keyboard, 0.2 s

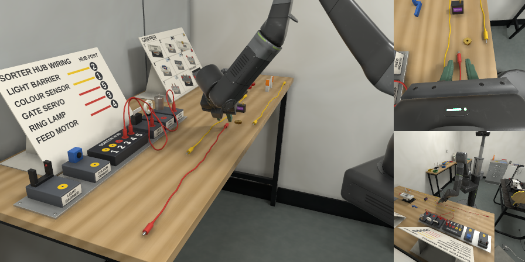R 96 416 1116, 24 73 64, 94 0 -35, 29. Base. Camera 465, 0 39 92, 100 0 0

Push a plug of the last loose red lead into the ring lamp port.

> d3 f10 w11
